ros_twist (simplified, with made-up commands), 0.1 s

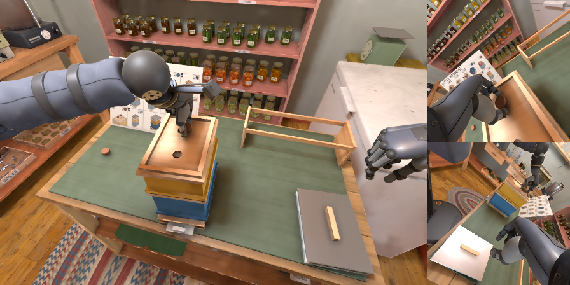R 323 -388 1071, 0 0 -100, 31 95 0, 9, tips 15 30 125, 15 65 125, 6 43 74, -10 40 66, -21 39 60. L 525 19 1075, 0 0 -100, -96 28 0, 19, tips 15 -24 124, 15 -70 125, 6 -44 63, -10 -43 56, -22 -42 51. Base. Camera 130 -10 1419, 69 -8 -72, -12 -99 0

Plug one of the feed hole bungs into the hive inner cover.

right_twist: {linear: {x: 0.000, y: 0.000, z: 0.000}, angular: {x: 0.00, y: 0.00, z: 0.00}}
right_gripper: {position: 0.009}
right_thumb: {thumb_x: 0.000, thumb_y: 0.000, thumb_z: 0.000}
right_index: {index_x: 0.000, index_y: 0.000, index_z: 0.000}
right_middle: {middle_x: 0.000, middle_y: 0.000, middle_z: 0.000}
right_ring: {ring_x: 0.000, ring_y: 0.000, ring_z: 0.000}
right_little: {little_x: 0.000, little_y: 0.000, little_z: 0.000}
left_twist: {linear: {x: 0.000, y: 0.000, z: 0.000}, angular: {x: 0.00, y: 0.00, z: 0.00}}
left_gripper: {position: 0.019}
left_thumb: {thumb_x: 0.001, thumb_y: 0.011, thumb_z: 0.002}
left_index: {index_x: 0.000, index_y: 0.000, index_z: 0.000}
left_middle: {middle_x: 0.000, middle_y: 0.006, middle_z: 0.030}
left_ring: {ring_x: 0.001, ring_y: 0.012, ring_z: 0.021}
left_little: {little_x: -0.004, little_y: 0.010, little_z: 0.021}
cmd_vel: {linear: {x: 0.000, y: 0.000}, angular: {z: 0.00}}
